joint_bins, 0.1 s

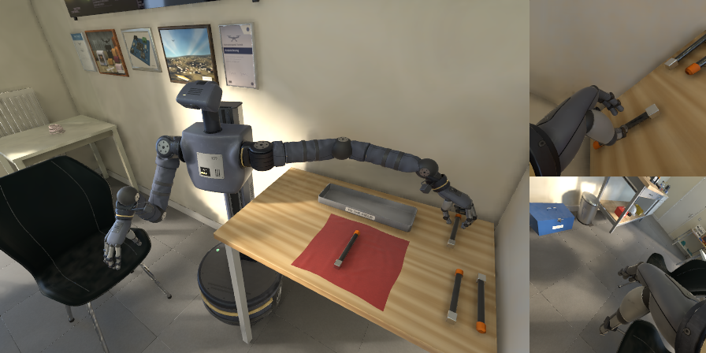R joints 24 12 -12 125 10 -110 18, 500 -184 -6, 0 0 -100, 100 0 0, 96, tips 15 -12 123, 21 106 124, 4 106 125, -13 107 122, -28 104 102. L joints 84 113 -91 43 98 -39 -2, 108 960 61, 7 17 -98, -35 -92 -19, 27, tips 15 -26 124, 24 -68 126, 6 -68 126, -10 -40 66, -22 -39 59. Torso joints 586. Base. Camera 996 564 734, -80 -29 -52, -31 95 -6

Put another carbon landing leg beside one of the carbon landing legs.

128 128 128 128 128 128 128 255 128 128 128 128 128 128 128 128 128 128 128 128 128 128 128 128 128 128 128 128 128 128 76 128 128 128 128 128 128 128 128 128 128 128 128 128 128 128 128 128 128 128
